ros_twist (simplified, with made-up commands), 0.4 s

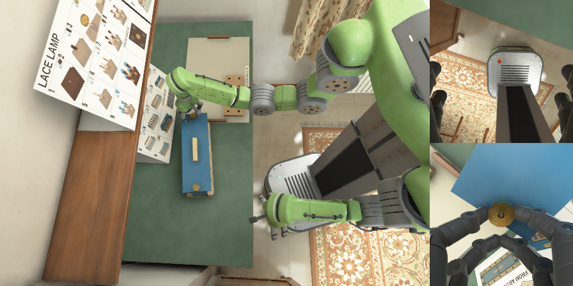R 556 -383 153, 1 0 -100, 90 44 0, 21, tips 18 -18 146, 18 19 146, -18 3 146, -18 -7 146. L 374 120 178, 1 0 -100, 0 -100 0, 126, tips 18 74 147, 18 -74 147, -18 -74 147, -18 74 147. Base. Camera 514 168 1213, -2 -34 -94, -96 27 -8

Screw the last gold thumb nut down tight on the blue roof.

right_twist: {linear: {x: -0.031, y: 0.000, z: -0.003}, angular: {x: 0.02, y: -0.01, z: -1.84}}
right_gripper: {position: 0.006}
right_thumb: {thumb_x: 0.000, thumb_y: 0.000, thumb_z: 0.000}
right_index: {index_x: 0.000, index_y: 0.000, index_z: 0.000}
right_middle: {middle_x: 0.000, middle_y: 0.000, middle_z: 0.000}
right_ring: {ring_x: 0.000, ring_y: 0.000, ring_z: 0.000}
left_twist: {linear: {x: 0.000, y: 0.000, z: 0.000}, angular: {x: 0.00, y: 0.00, z: 0.00}}
left_gripper: {position: 0.126}
left_thumb: {thumb_x: 0.000, thumb_y: 0.000, thumb_z: 0.000}
left_index: {index_x: 0.000, index_y: 0.000, index_z: 0.000}
left_middle: {middle_x: 0.000, middle_y: 0.000, middle_z: 0.000}
left_ring: {ring_x: 0.000, ring_y: 0.000, ring_z: 0.000}
cmd_vel: {linear: {x: 0.000, y: 0.000}, angular: {z: 0.000}}
